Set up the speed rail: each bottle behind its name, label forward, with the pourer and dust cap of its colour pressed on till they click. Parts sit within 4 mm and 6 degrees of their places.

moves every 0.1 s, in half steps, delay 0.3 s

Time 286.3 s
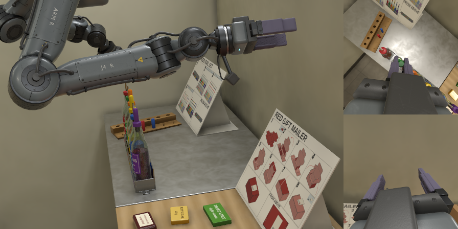C519 R560552528600497504502453412094e423560492 L444618720541585534564500423015e363547640

L500548500
L500550500
L500540500
L499526497
L497516497
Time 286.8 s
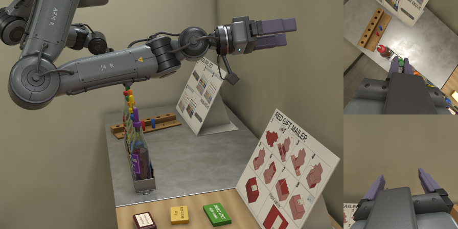C519 R560552528600497504502453412094e423560492 L444627720541585534564499423015e366549640

L498520495
L498522493
hold
L498524493
hold
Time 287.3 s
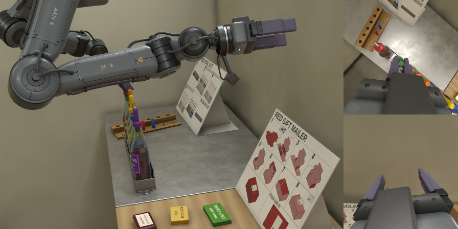C519 R560552528600497504502453412094e423560492 L444632720541584534564500423015e368551639

L499524491
hold
hold
hold
L499502497497500501513
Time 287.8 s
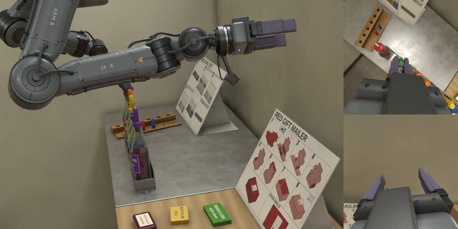C519 R560552529600497504502453412094e423560492 L444632720542584535564500423015e368551638

L499502497497500503517
L502504501
hold
hold
hold
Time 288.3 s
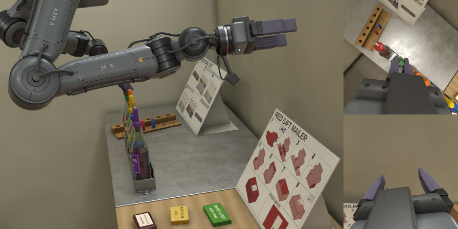C519 R560552528600497504502453412094e423560492 L443632719541585534564500423015e367551639

hold
L500496500
L500478500
L499460502
L501452509
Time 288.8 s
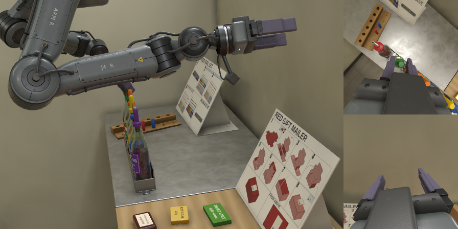C519 R560552528600497504502453412094e423560492 L444632719540585534564500423032e368551639

L506454519
L512470543
L516488566
L524500584
L526508595
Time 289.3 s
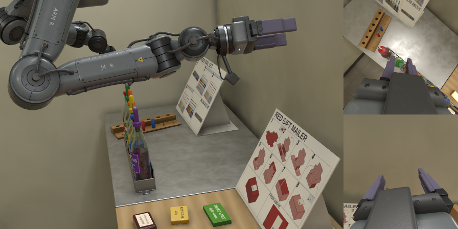C519 R560552528600497504502453412094e423560492 L444622721540585534564500423032e364549642

L526516600
L525524597499500502500
L524528595
L524528595
L522534589
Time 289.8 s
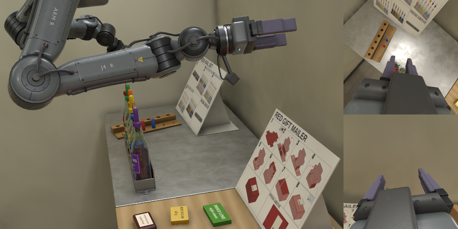C519 R560552528600497504502453412094e423560492 L450623744541585534564500423032e369555667

L522540583500498500500
L518556575
L518568567499500502500
L512568552
L509560538
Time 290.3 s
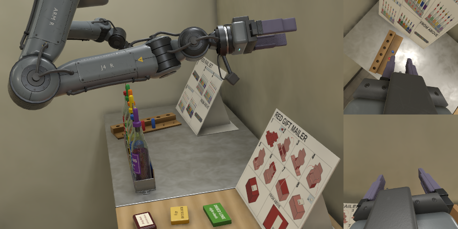C519 R560552528600497504502453412094e423560492 L457632770540585533564500424032e382560689

L505546521
L503530510
L499514504
hold
hold
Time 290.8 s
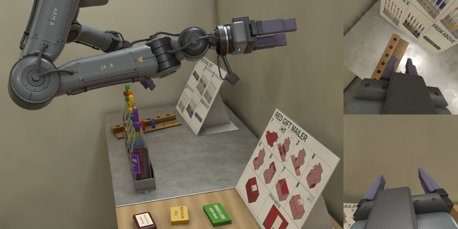C519 R560552528600497504502453412094e423560492 L460648783539586533564500423032e395562700

R500504500 L501504498
R500514500e500514500 L501514498e501514498
R500528500e500530500 L500528500e499530497
R500540500e500540500 L498542499e500540500
R500548500e499542502 L500550500e504542501
